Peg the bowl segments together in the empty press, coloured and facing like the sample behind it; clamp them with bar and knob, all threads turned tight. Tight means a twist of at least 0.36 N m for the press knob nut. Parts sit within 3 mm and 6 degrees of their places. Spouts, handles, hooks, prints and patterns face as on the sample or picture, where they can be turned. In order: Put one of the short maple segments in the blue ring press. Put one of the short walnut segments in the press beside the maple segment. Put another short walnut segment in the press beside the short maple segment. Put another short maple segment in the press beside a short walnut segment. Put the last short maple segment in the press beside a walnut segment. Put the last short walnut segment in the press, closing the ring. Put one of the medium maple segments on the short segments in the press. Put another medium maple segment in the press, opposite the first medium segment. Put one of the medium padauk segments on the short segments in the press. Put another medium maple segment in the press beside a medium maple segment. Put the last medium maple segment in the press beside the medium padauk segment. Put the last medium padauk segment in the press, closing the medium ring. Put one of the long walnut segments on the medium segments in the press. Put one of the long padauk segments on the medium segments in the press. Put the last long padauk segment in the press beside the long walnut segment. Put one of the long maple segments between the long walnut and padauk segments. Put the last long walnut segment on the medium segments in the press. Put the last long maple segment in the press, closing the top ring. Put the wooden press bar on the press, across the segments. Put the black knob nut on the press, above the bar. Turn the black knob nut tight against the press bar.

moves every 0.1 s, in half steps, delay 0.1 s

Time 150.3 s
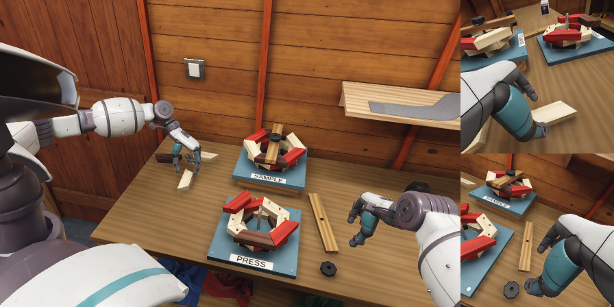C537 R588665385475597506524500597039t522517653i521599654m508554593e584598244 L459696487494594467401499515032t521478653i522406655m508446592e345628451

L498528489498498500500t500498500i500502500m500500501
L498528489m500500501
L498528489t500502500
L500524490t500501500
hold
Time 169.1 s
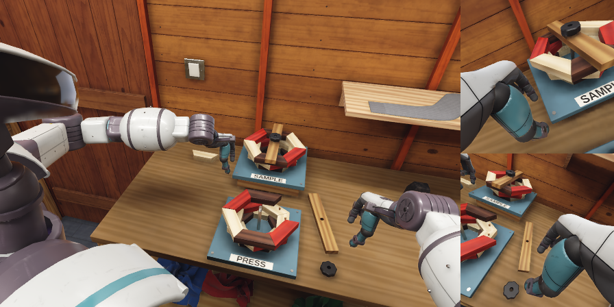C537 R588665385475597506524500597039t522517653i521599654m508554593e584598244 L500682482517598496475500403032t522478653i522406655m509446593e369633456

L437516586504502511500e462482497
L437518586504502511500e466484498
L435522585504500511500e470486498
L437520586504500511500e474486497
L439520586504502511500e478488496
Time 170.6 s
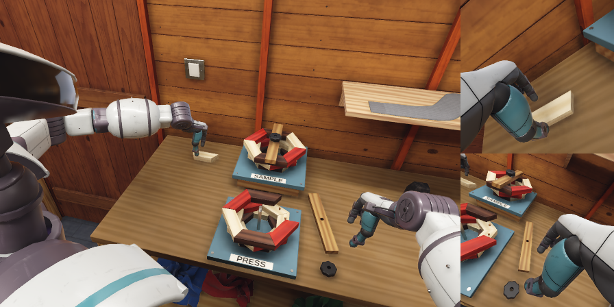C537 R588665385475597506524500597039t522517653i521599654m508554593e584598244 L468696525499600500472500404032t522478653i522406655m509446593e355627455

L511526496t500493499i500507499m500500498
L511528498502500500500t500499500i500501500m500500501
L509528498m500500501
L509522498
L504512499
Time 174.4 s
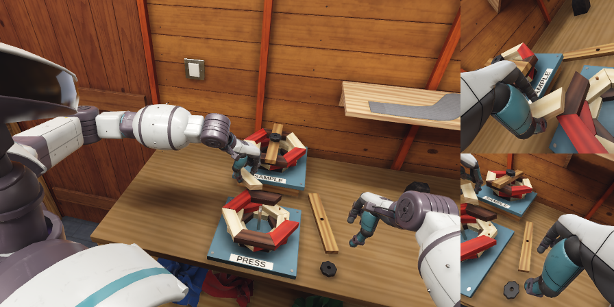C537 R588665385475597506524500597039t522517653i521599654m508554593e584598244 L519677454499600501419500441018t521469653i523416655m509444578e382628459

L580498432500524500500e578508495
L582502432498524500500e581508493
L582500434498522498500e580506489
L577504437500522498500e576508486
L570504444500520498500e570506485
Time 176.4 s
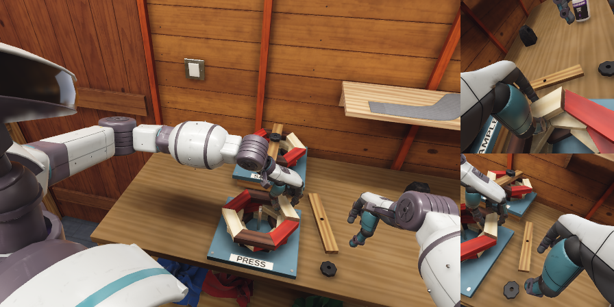C537 R588665385475597506524500597039t522517653i521599654m508554593e584598244 L549684427502600499404501471018t522469653i523416655m509444578e412635454

L498506500
L500506500
L502508500
L500510500
L500514500
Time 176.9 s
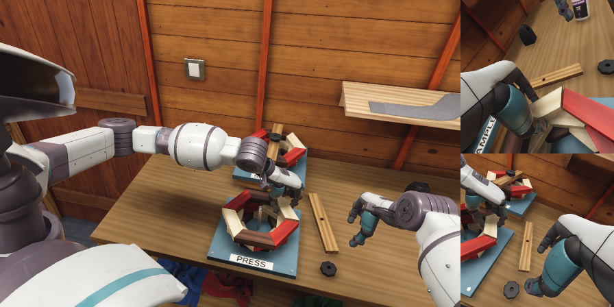C537 R588665385475597506524500597039t522517653i521599654m508554593e584598244 L548686427502600499404501471018t522469653i523416655m509444578e412635454

L500514502
L500512502
hold
hold
hold
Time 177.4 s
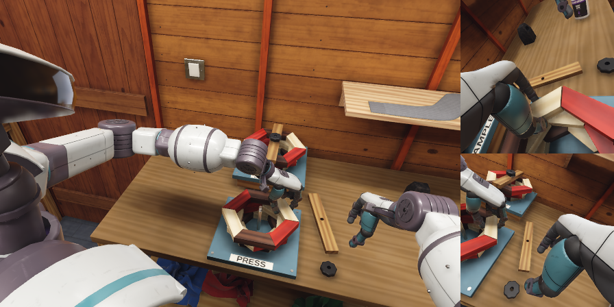C537 R588665385475597506524500597039t522517653i521599654m508554593e584598244 L548687427502600499404501471018t522469653i523416655m509444578e411636453

hold
R500500500500498498500 Lt501482495i502517495
R496502499499494496500 L500508502t500494499i500506499
R492518498498486491500 L500504502t500501500i500500501
R490538498498480487500 L500502502i501500500
R489554496499476485500e502506511 L500500502t500501500i501500500
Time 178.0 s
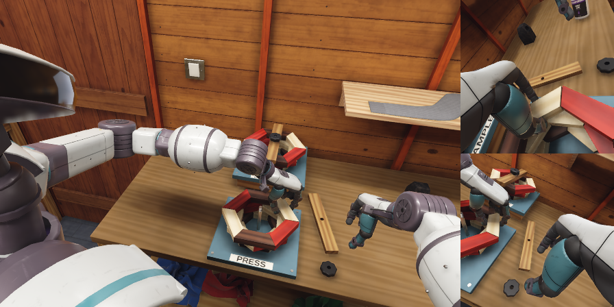C537 R587666384478597504518500598039t522517653i521599654m508554593e584599245 L548687427502600499404501471020t522469653i523414655m509444578e411637453

R487562493499472484500e502508511 L500494502t500501500i500500499
R485568493501470482500e502514511 L500482500t500503500i499498500
R483576491501472482500e502520513 L504474501t500507500i499493500m500501504
R485574493501474484500e502520511 L520458504500504500500t500508500i499492500m500502508
R489568496502478488500e502518513 L539452508500510502500t500505500i499495500m500501510
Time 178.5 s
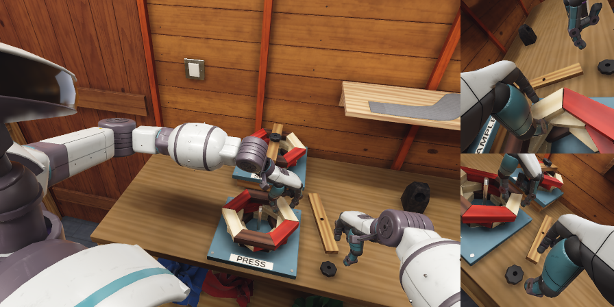C537 R584684382493600500493500600039t522517653i521599654m508554593e585602248 L548684427502600499404501471025t522474653i523411655m509445579e412635454

R493556495502486492500 L566470515502514502500m500501509
R498534498 L590488519502518502500m500500506
R498518498 L598504521502522502500m500499504e586480478
R500506500500500500500 L596518520502522500500e585488471
L588536519502520498500e578502464
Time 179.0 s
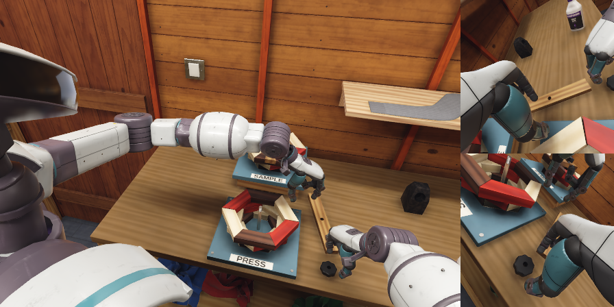C537 R582696381500600501482499598039t522517653i521599654m508554593e585606250 L567678431499600499401499485032t522479653i522406655m509446592e429628451

L574556516502516498500
L553572512502510498500
L531576506502506498500
L514560503
L504538503500502498500
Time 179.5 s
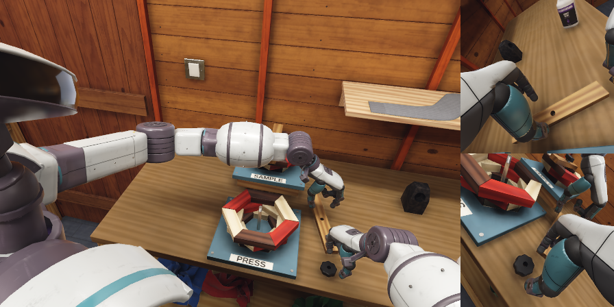C537 R582697382500600500482500598039t522517653i521599654m508554593e585606250 L584692435498600501400498498033t522479653i522406655m509445593e445633441

L500518500
hold
hold
hold
L499512496t499498500i500501500
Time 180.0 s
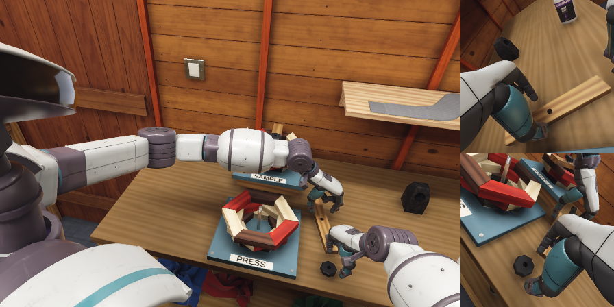C537 R582696382500600501482499598039t522517653i521599654m508554593e585606250 L585697435499600501400499499033t522479653i522406655m509445593e446635440

L500520492t499497500i500504499
L498528487t500499500i500501500
L500530488500500498500e498510498
L500528488
L500522492
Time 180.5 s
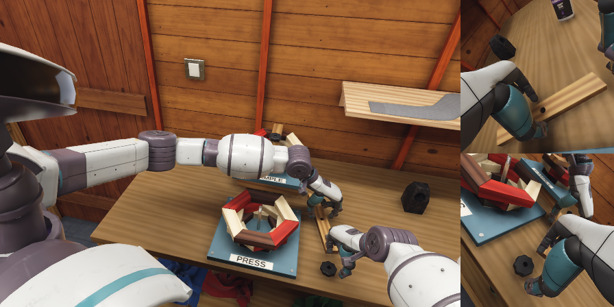C537 R582696382500600501482499598039t522517653i521599654m508554593e585606250 L585704432500600501400500499030t522477653i522407655m509445593e446638439

L501512496
hold
hold
hold
Lt500499500i500503500
L500506500t500496500i501506500
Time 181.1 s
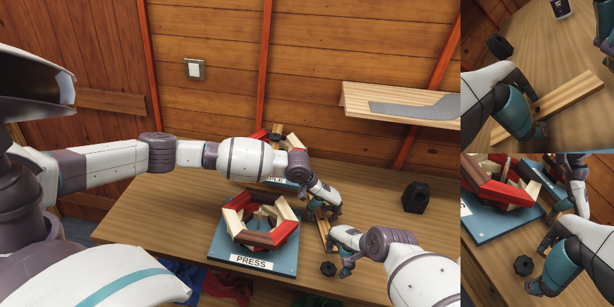C537 R582696382500600501482499598039t522517653i521599654m508554593e585606250 L585705432500600501400500499031t521477653i522407655m509445593e446639438

hold
Lt500495500i501506500
Li501506500
Lt500496500i501506500
Lt500496500i501507500
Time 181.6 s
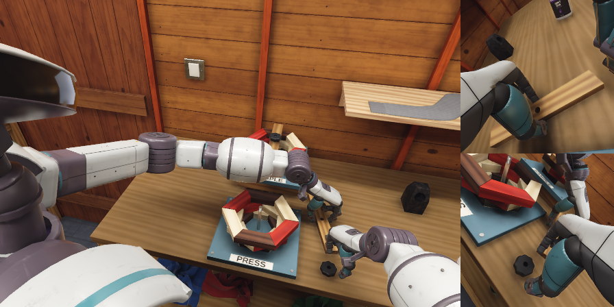C537 R582696382500600501482499598039t522517653i521599654m508554593e585606250 L585705431500600501400500499024t521474653i522413655m509445593e446639438

Lt500496500i501507500
Lt500501500i500505499
L498506502t500495499i501508498m500500499
L496494501t501490498i502513497m500501496
L496476501t501485497i502516496
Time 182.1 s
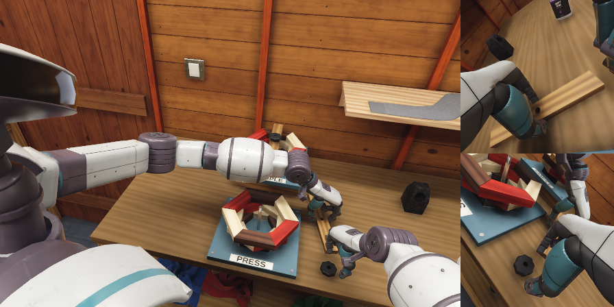C537 R582696382500600501482499598039t522517653i521599654m508554593e585606250 L585705431500600501400500499021t521472653i523416655m509445592e446639438

L498442500m500500496
L494416497t501484497m500500496
L483404495500502500500m500500496e485452526
L469404494500504502500m500500496e476452532
L453406491500506502500e463458536
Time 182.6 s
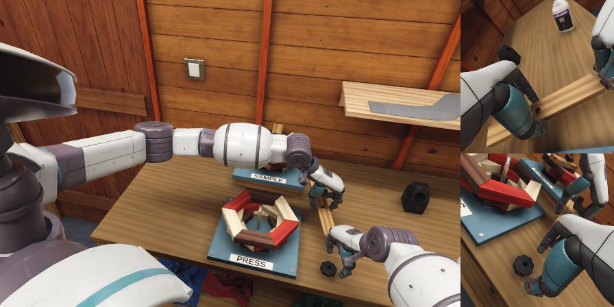C537 R582696382500600501482499598039t522517653i521598654m508554593e585606250 L582686431501600502400501500020t521472653i523417655m509446585e443632443

L438422486498508502500t502485497m500500496e448468537
L422438483498508502500
L408452480498510502500m500500497
L399476476500512502500m500499498
L397490476500512502500
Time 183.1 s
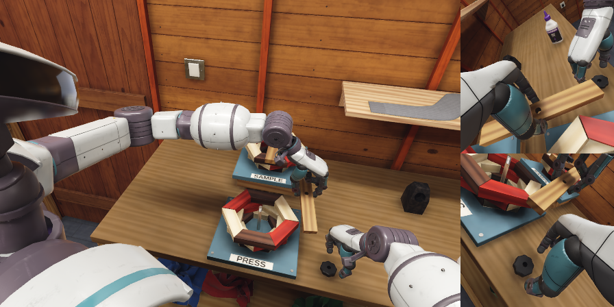C537 R582696382500600501482499598039t522517653i521599654m508554593e585606250 L562669427501600502400500508020t521472653i523417655m509446580e428624453

L396498478498512502500e408500523
L396502478498512502500e409498519
L402506479498512502500e414500514
L412508479497510504500
L436508486497508504500
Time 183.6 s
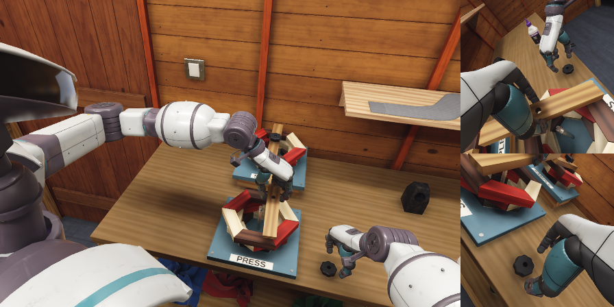C537 R582696382500600501482499598039t522517653i521599654m508554593e585606250 L535669421501600502402501518020t521472653i523417655m509445579e403625459

L461510492
L482508497500502502500
hold
hold
hold
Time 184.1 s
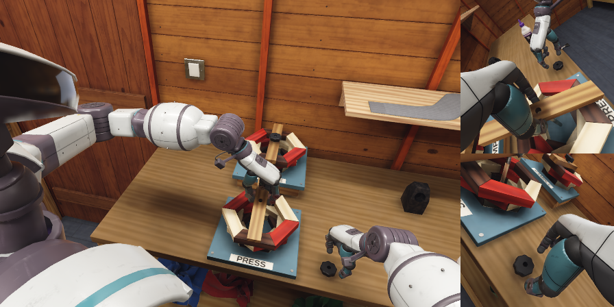C537 R582696382500600501482499598039t522517653i521599654m508554593e585606250 L527670419500600502402500521020t521472653i523417655m509445579e394625460

L502486500
L512472502498500500500
L546472507494500501500
L581482512489500502500
L605490516487500504500
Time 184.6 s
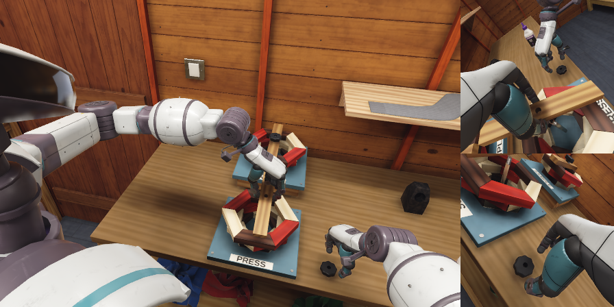C537 R582696382500600501482499598039t522517653i521599654m508554593e585606250 L534665420499600498402500521020t521472653i523417655m509445579e398624460

L615496518487500504500e603496481
L615500518487500502500
L612504520490500500500
L606518518490500500500
L603536516489500502500
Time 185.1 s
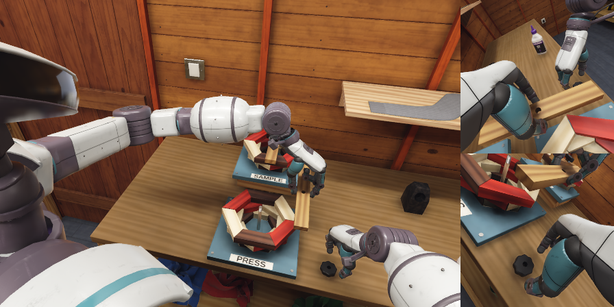C537 R582696382500600500482500598039t522517653i521599654m508554593e585606250 L564665424496599486402499522020t521472653i523417655m509445579e427624453

L591562515491498502500
L577582513494498501500e573530451
L555598511496500499500e553538455
L535606507498498498500e537544458
L519604506t507485497m500499499e521546465
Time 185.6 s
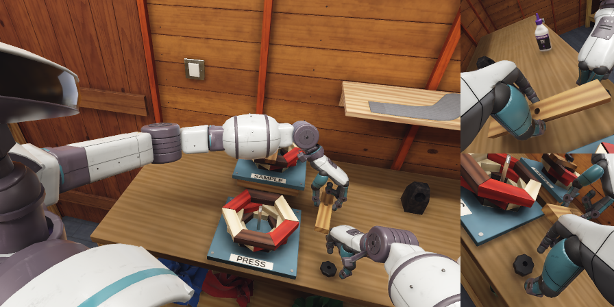C537 R582697382500600500482500598039t522517653i521599654m508554593e585606250 L584685427493597477403498523020t517472653i523417655m509445579e450631439

L509596504500498498500e514542470
L504578501e508534479
L502550500e502522488
L500520500
hold
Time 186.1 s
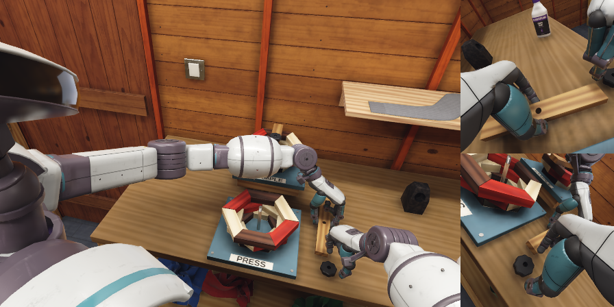C537 R582696382500600501482499598039t522517653i521599654m508554593e585606250 L587705427494597477402499522021t522473653i523418655m509444578e454640432

L498502500
hold
Lt501488498i501510498
L500504500t500496499i500503499
L500506500t500501500i500499500
hold
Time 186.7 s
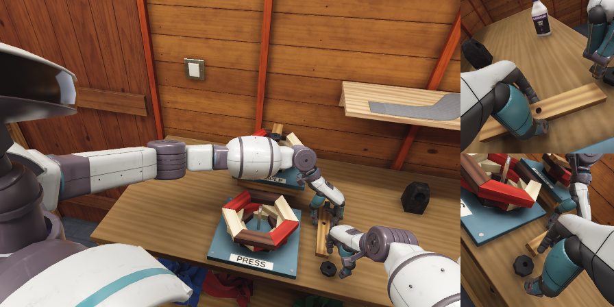C537 R582696382500600501482499598039t522517653i521599654m508554593e585606250 L586705427494597477402499522022t523473653i523416655m509444578e454641431

Lt500501500
Lt500502500i500499500
L500502502t500504500i500497500
L500492502t500508500i499491500m500501504
L500478502t499510500i498487499m500502509
R500498500 L501456506t499505500i499492499m500502509
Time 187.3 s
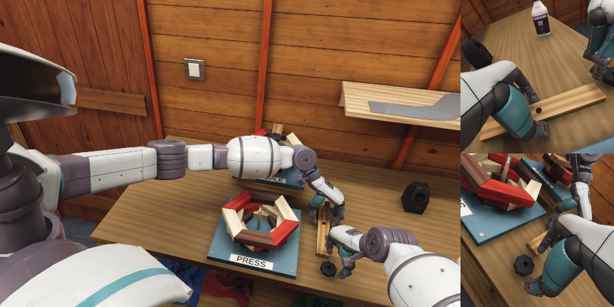C537 R582697382500600500482500598039t522517653i521599654m508554593e585606250 L586704427494597477402499522031t522479653i522410655m509445581e454641432

L500446512498502500500t499499500i499498500m499501509
L501470515t499496500
L501502515498500502500t500497500i500501500m500500504
L500514508498500502500i500501500
L501504504
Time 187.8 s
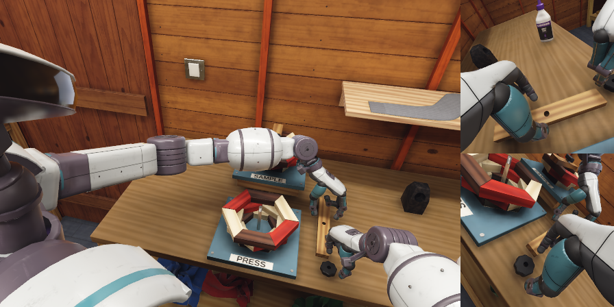C537 R582697381500600500482500598039t522517653i521599654m508554593e585606250 L586698430494597476403499522033t521479653i521405654m509446592e455637433

hold
hold
hold
hold
L500506498500504500500
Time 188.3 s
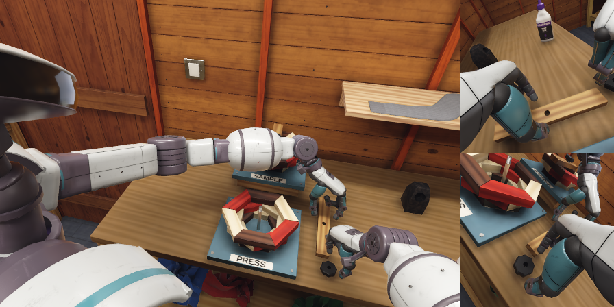C537 R582696382500600501482499598039t522517653i521599654m508554593e585606250 L586698430494597476403499523033t522479653i521406655m509446592e455638432

L499512496498508500500t500496500i501504500
L498522489498508500500t500499500i500501500
L496532487500506500500t500498500i500502500
L497534485i500499500
L498526489e496508497
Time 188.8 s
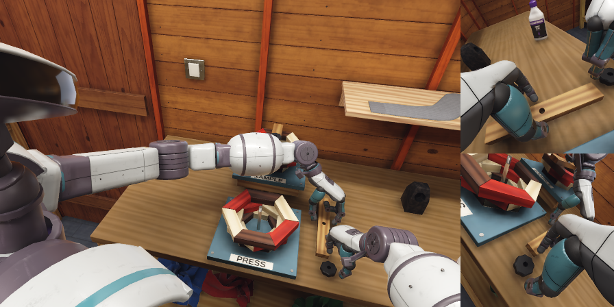C537 R582696382500600501482499598039t522517653i521599654m508554593e585606250 L586703428493597475404500528030t522477653i522408655m509446592e456640430

L499514494e496502501
Le498500502
hold
Lt500501500
Lt500499500i500502500
L500506500t500496500i500505500
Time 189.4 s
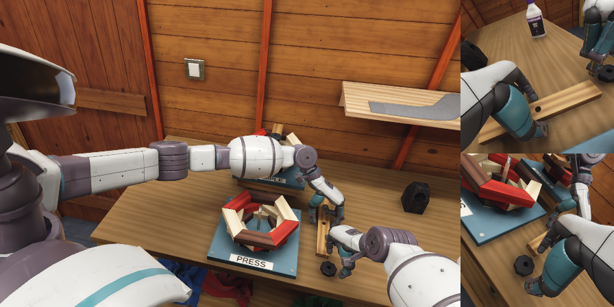C537 R582696381500600501482499598039t522517653i521599654m508554593e585606250 L586705427492597476404499528030t521477653i522407655m509446592e456641430

hold
L500508500i500505500
Lt500496500i501505500
Lt500496500i501505500
Lt500495500i501505500
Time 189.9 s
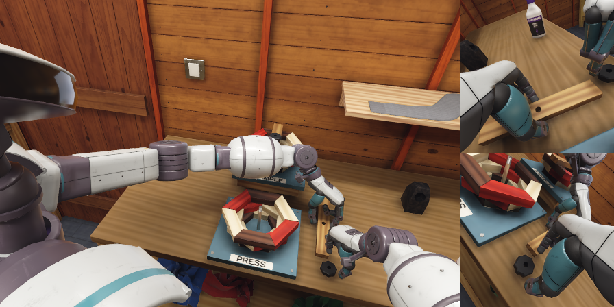C537 R582696381500600501482499598039t522517653i521599654m508554593e585606250 L585705427492597476404499528025t522475653i522413655m509446592e456640430

Li500505500
Lt500494500i500505500
Lt500498500i500501500
L500506498t500493499i501505499m500500499
L500494498t501487497i502510497m500500496
L500476500t501484497i502514496
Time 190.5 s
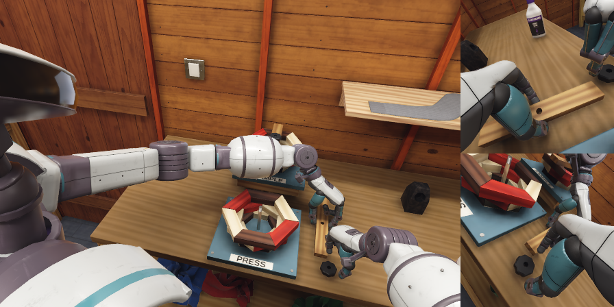C537 R582696381500600501482499598039t522517653i521599654m508554593e585606250 L585705427492597476404499528023t521475654i523417655m509446592e456640430

L498442500t501487498i501511497m500500496
L492416498t501493499i501507498m500500496
L480404498t501494499i501506499m500500496e471462535
L470402496t501492499i501508498m500500496e461460541
L454408495500498500500t501490499i501510498m500500496e446466547
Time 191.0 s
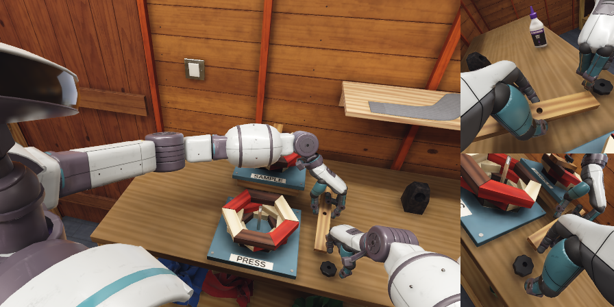C537 R582696382500600501482499598039t522517653i521599654m508554593e585606250 L584689427493597476404500528021t521473653i523417655m509446586e452635436

L436422492t501489498i501511497m500500496e432474548
L418440490498498502500t502488498i502512497m500500497
L405454488498498502500t501486497i502514496m500499497
L397476486498496502500i502513497
L395490486m500498499
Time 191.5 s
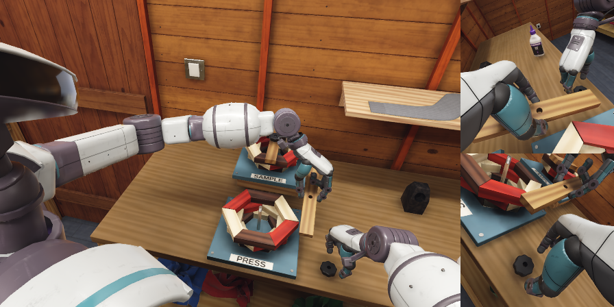C537 R582696382500600501482499598039t522517653i521599654m508554593e585606250 L566670424494597477403500526021t521473653i523418654m509446580e432629449

L393498486498498502500e397504529
L395502486498498502500e398500523
L401504487498498502500
L411508487497498504500
L434512491497498504500
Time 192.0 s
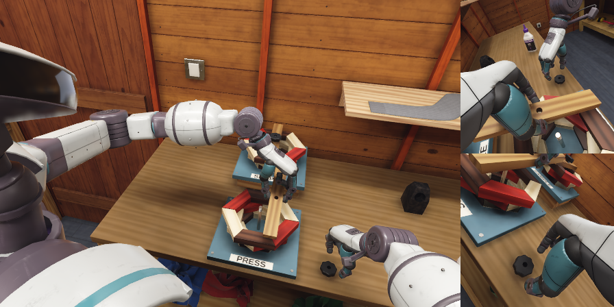C537 R582696382500600501482499598039t522517653i521599654m508554593e585606250 L538668421495597476403500523021t521472653i523417655m509444579e404630457

L460510494
L484506497500500502500
L498504500
hold
hold
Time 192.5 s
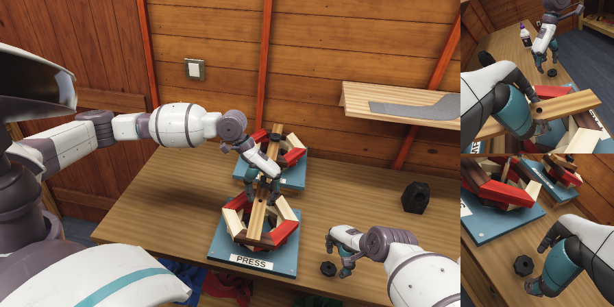C537 R582696382500600501482499598039t522517653i521599654m508554593e585606250 L528670420494597476402499521021t521472653i523417655m509444579e395631458

L500500502496500501500
L500500502492500500500
L502502502491500502500
L504502503491500502500
L504502503489500502500
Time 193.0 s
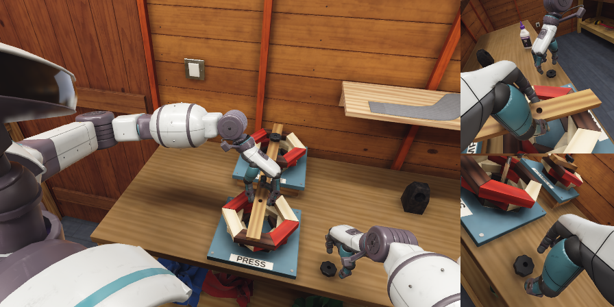C537 R582696382500600501482499598039t522517653i521599654m508554593e585606250 L528670420493596471402499521021t521472653i523417655m509444579e395632457

L502502502489500502500
L502502502491500502500
L502502502491500502500
L502504502489500502500
L502504502491500502500
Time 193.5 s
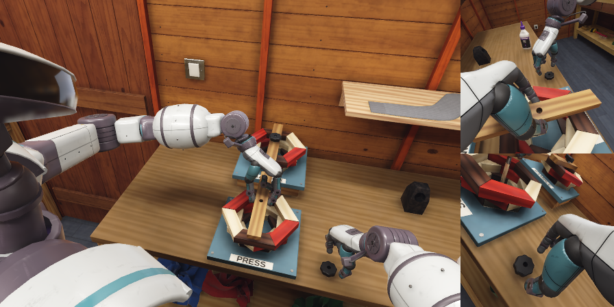C537 R582696382500600501482499598039t522517653i521599654m508554593e585606250 L528671420491592463402499522021t521472653i523417655m509444579e396634457

L502506502491500502500
L502508502493500503500
L502510502
L502508500
L500506500
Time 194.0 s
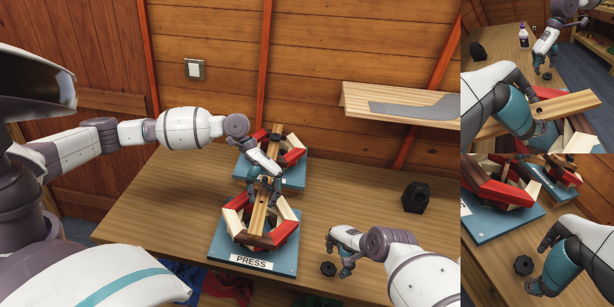C537 R582696382500600501482499598039t522517653i521599654m508554593e585606250 L529673420489590457402498522021t521472653i523417655m509444579e397636456

L498506500
L498506500t502487498
L500508500
hold
hold
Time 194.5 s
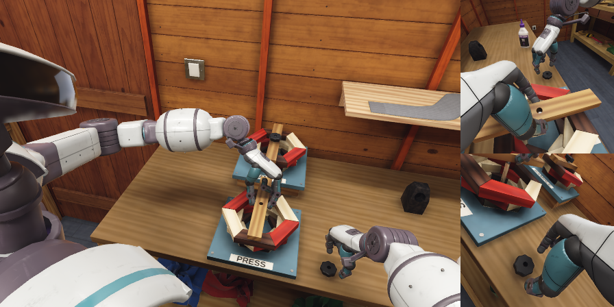C537 R582696382500600501482499598039t522517653i521599654m508554593e585606250 L528674420489590457402498522021t522472653i523417655m509444579e397637455

hold
hold
R496508499t500502500i500499500 L500508500e498498502
R490518500t500504500i501496500 L500520500e496504499
R486528499t500501500i500499500 L500526500e496510497
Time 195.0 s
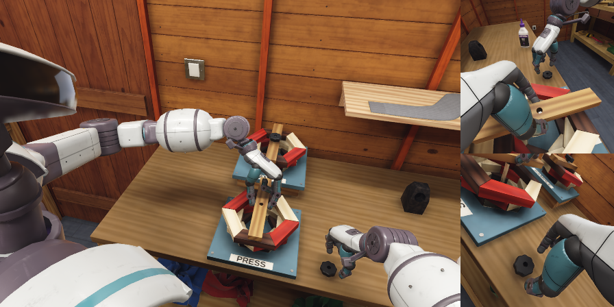C537 R582697382500600501482499598039t522517653i521599654m508554593e585606250 L529675420489590457402498522021t522473653i523417655m509444579e397637455

R488528498 L500526500e497512495
R488526498 L500524502e497512495
R492522498 L500522502e499510496
R494512499 L500512500e498504498
L500504500e498500500
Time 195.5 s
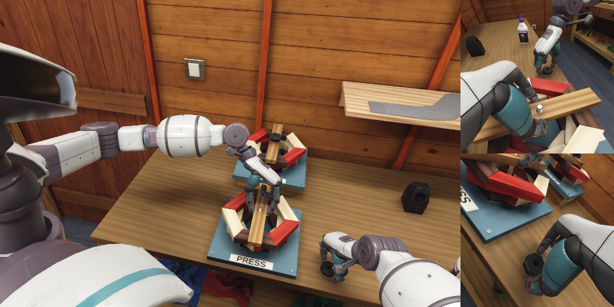C537 R579704381500600500482500598037t522519653i521597654m508554593e585608251 L528682420489590457402498522021t522473653i523417655m509444579e397640454

R500500500
hold
Rt500501500i500499500 Lt500490498i501510498
Rt500504500i500495500 Lt500497499i500503499
R502502500 L500500500t500501500i500499500
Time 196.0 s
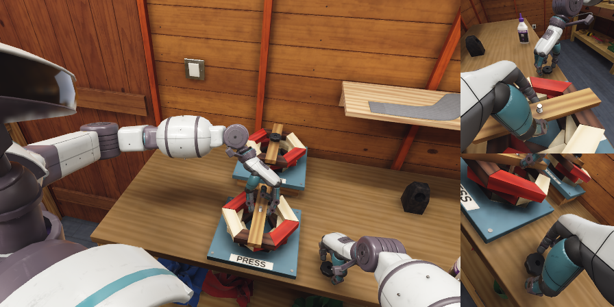C537 R578704381500600501482499598036t522519653i521597654m508554593e585608251 L528682420489590457402498522022t522473653i523417655m509444579e397640454

Rt500504500i500495500
Rt500503500i501496500 Lt500501500i500499500
Rt500503500i501496500
Rt500503500i500496500 L500496500t500503500i500497500
Rt500504500i500496500 L500484500t500506500i499491500m500501504
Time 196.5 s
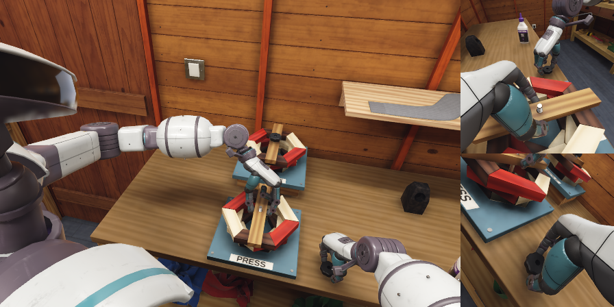C537 R579705381500600501482499598027t521524653i522590655m508554593e585608251 L528682420489590457402498522025t522475653i523415655m509444579e397640454

Rt500504500i500496500 L497470504500498500500i499491500m500502508
Rt500499500i499500500 L482454519502492498500t500502500m500502509
R498498500t500504499i500495499m500500499 L462448540504486499500t499499500m500501508
R498486500t500510498i501490498m500499496 L440454560506478499500m499500506e418464515
R498470502t501514497i502487497 L428470570506472499500e400464509
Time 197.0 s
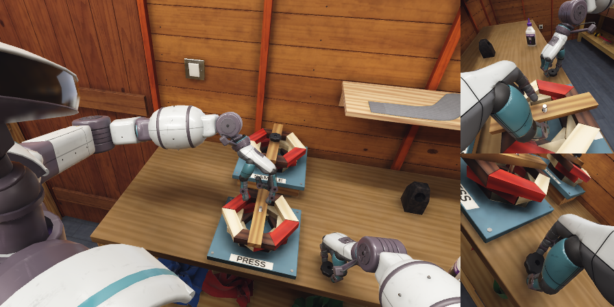C537 R579704381500600501482499598024t522526653i522588654m508554592e585608251 L523672426493591459401498514033t522479653i522406655m509446590e391635456

R495444503498498500500t501513498m500500496 L425476575509470498500t500499500e396468502
R493422505498496500500t501513498i502487498m500500496 L424480577508470500500e399468497
R488410512500492500500m500500496 L425486575508470500500e403470494
R478406520500486500500m500500496 L425488575510470502500m500500501e409470489
R466412530500478500500m500500496 L424488577510470502500e413470485
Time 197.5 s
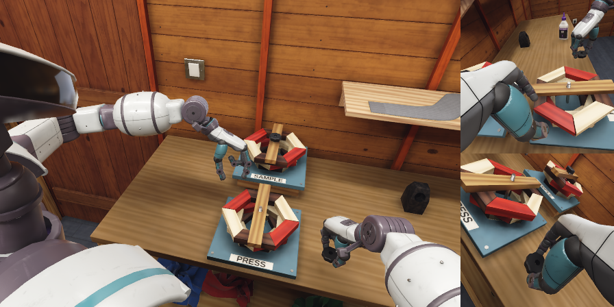C537 R576686383500600501477499597022t521527653i523587655m508554585e585603249 L503667447505594466401500485032t521478653i522406655m508446592e364626457

R453420542500472500500 L426486577508470502500e420468483
R444442548498468502500m500500496 L429496572507470503500e428474482
R443456552498466502500 L437496565507474503500e440476484
R441474554500464502500 L454500548506482503500
R441484554500464500500m500502499 L474504530504488501500
